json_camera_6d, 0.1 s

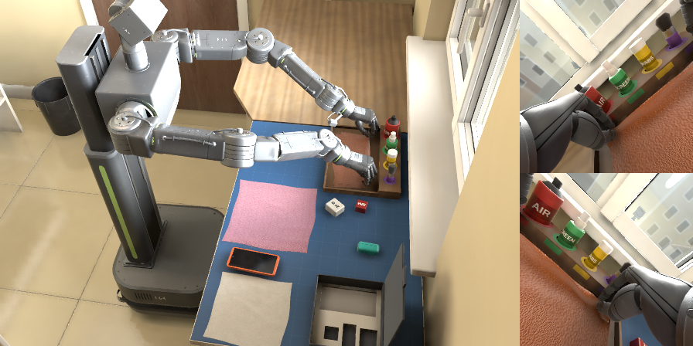R 339 11 1641, 36 69 63, 92 -13 -38, 0, tips 14 34 103, 17 45 106, 4 44 105, -11 39 103, -24 40 92. L 374 -132 1772, 36 68 64, -92 13 38, 0, tips 13 -33 104, 17 -44 105, 3 -43 105, -10 -39 103, -23 -40 92. Base. Camera 1247, -5 -69 -72
{"right": {"position": [0.339, 0.011, 1.641], "rotation": [0.182, -0.716, 0.674, 0.916, -0.127, -0.381], "gripper": 0.000, "thumb": [0.014, 0.034, 0.103], "index": [0.017, 0.045, 0.106], "middle": [0.004, 0.044, 0.105], "ring": [-0.011, 0.039, 0.103], "little": [-0.024, 0.040, 0.092]}, "left": {"position": [0.374, -0.132, 1.772], "rotation": [-0.174, 0.724, -0.668, -0.916, 0.130, 0.380], "gripper": 0.000, "thumb": [0.013, -0.033, 0.104], "index": [0.017, -0.044, 0.105], "middle": [0.003, -0.043, 0.105], "ring": [-0.010, -0.039, 0.103], "little": [-0.023, -0.040, 0.092]}, "base": [0.000, 0.000, 0.000]}

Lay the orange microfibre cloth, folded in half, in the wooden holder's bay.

{"right": {"position": [0.339, 0.011, 1.642], "rotation": [0.182, -0.716, 0.674, 0.916, -0.127, -0.382], "gripper": 0.000, "thumb": [0.014, 0.046, 0.099], "index": [0.017, 0.036, 0.102], "middle": [0.004, 0.040, 0.103], "ring": [-0.011, 0.040, 0.103], "little": [-0.024, 0.041, 0.092]}, "left": {"position": [0.375, -0.132, 1.773], "rotation": [-0.174, 0.724, -0.668, -0.916, 0.130, 0.380], "gripper": 0.000, "thumb": [0.014, -0.046, 0.099], "index": [0.017, -0.035, 0.101], "middle": [0.004, -0.040, 0.103], "ring": [-0.010, -0.039, 0.103], "little": [-0.023, -0.040, 0.092]}, "base": [0.000, 0.000, 0.000]}
